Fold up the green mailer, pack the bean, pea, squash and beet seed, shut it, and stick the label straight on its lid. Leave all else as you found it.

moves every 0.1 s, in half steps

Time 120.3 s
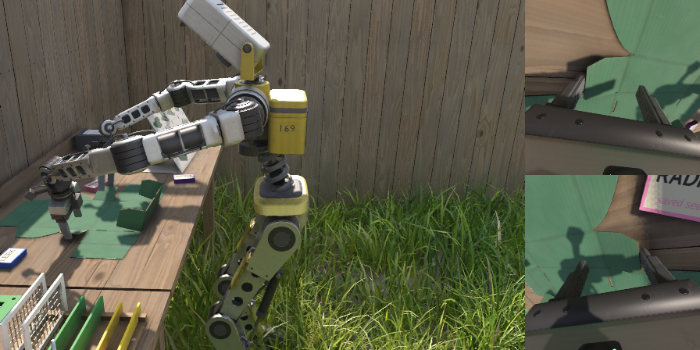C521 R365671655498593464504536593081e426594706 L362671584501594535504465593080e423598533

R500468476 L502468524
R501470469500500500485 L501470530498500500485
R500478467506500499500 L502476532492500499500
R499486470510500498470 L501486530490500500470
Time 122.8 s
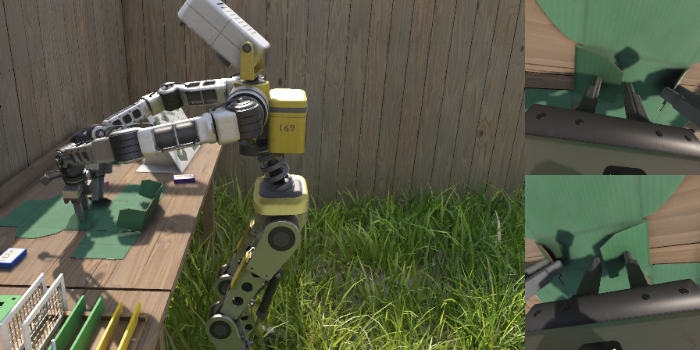C521 R364670635499597476504524597036e420592688 L363670604501597524504476597036e418595549

R502470544 L498468456
R502482555 L498482445
R501492553e509488539 L499494447
R502498532e504490520 L500500465
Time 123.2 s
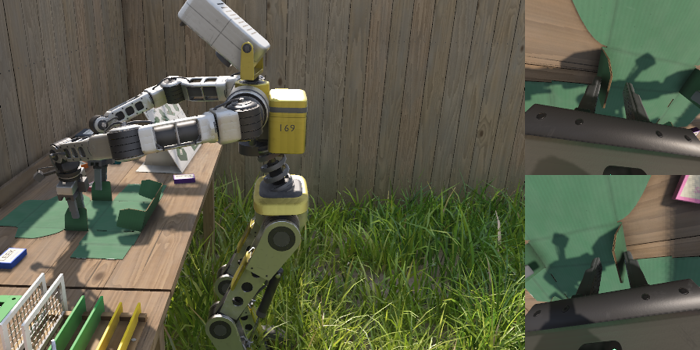C521 R365665645499598478504522598036e422588696 L363665594501598522503478598036e419593541

R500500512
hold
hold
hold
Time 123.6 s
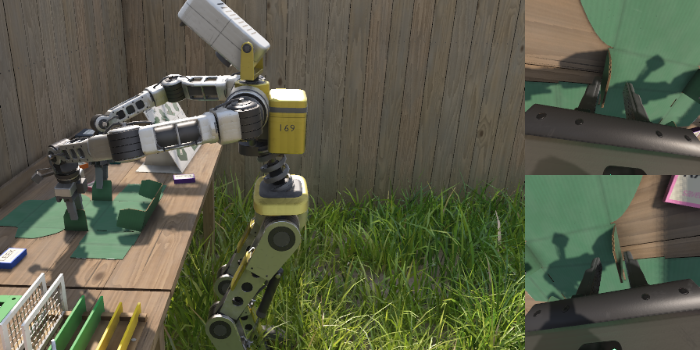C521 R365665647499598478504522598036e422588697 L363665592501598522504478598036e420593540

hold
R504478522508500501504 L502478477492500499504e502474489
R511458547516500499515 L508458452484500501516
R534458563518500499500 L527458436484500501500
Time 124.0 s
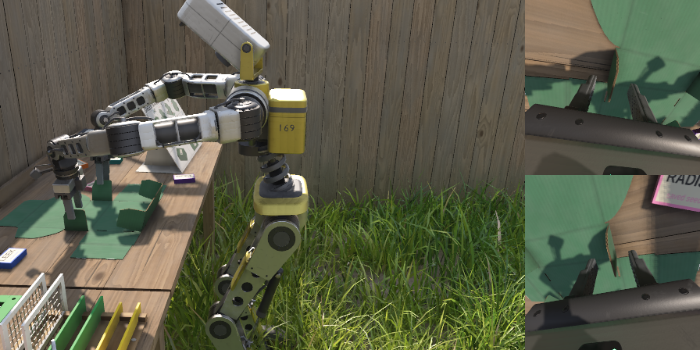C521 R365662650499598482504518598050e423583700 L363662589501598518504482598051e420588538

R559476567514500499513 L552476430486500501512
R575488566510500500500 L568488427490500500500
R581498565508500499506 L577496429492500499506
R577516565 L573516430e548490428
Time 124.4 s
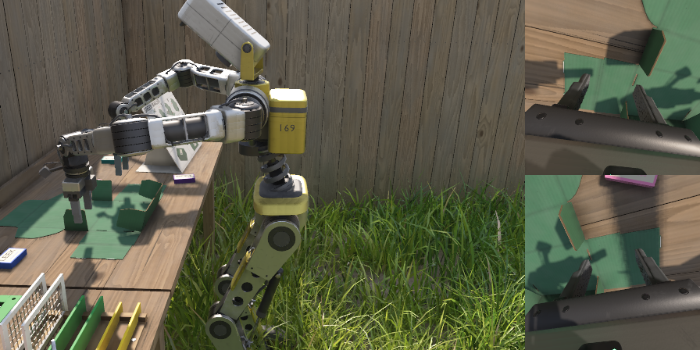C521 R381657666499600492504508600070e431576715 L377657572500600508504492600070e429583521

R566534563504500497500 L563534432496500499500
R553550557 L548550440
R541562547 L536562451
R524564532 L523564467
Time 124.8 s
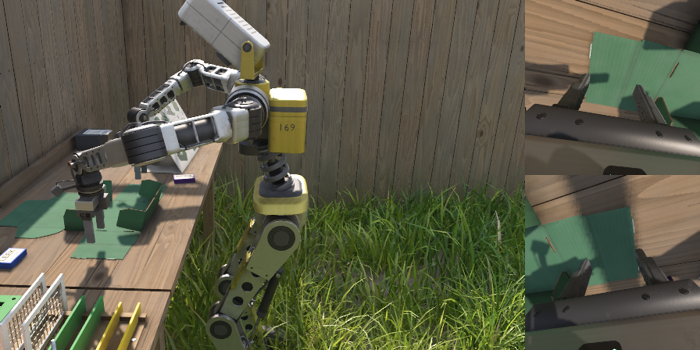C521 R393667678500600494504506600070e439579726 L388667559500600506504494600070e437585511

R511556516 L511556484
R503534506 L503534493
hold
R500500500 L500500500
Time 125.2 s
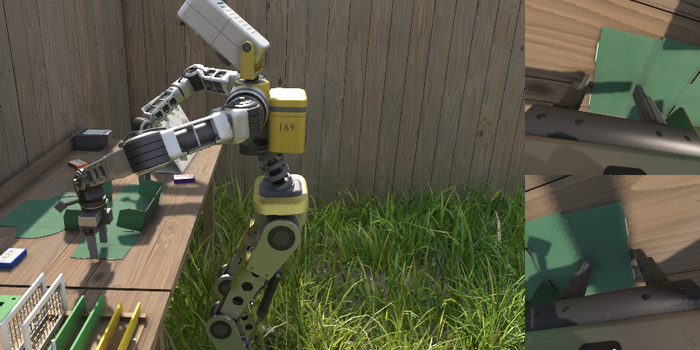C521 R394675680500600494504506600070e439583726 L389675556500600506504494600070e438589510

hold
R500502500 L500502500
R500508498 L500508498
R499516496 L502516498
R499514494 L502514500
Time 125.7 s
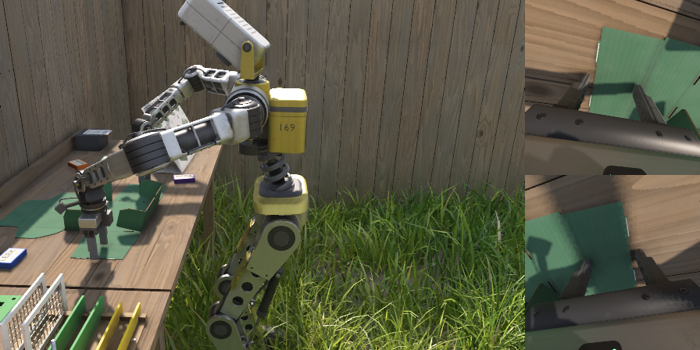C521 R394676680500600494504506600070e439584726 L389676556500600506504494600070e438589510

R499508492 L501508506
R498504490 L500504512
R500502488 L501502514
R499502486e490496490 L501502514
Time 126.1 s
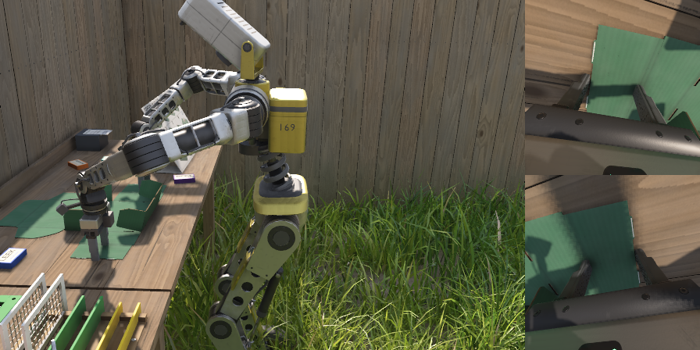C521 R394678678500600494504506600071e437584724 L390678558500600505504495600070e437590511

R499500486 L500500512e491496508
R500496488 L500496512
R500490488 L500490512
R500482488 L501482514
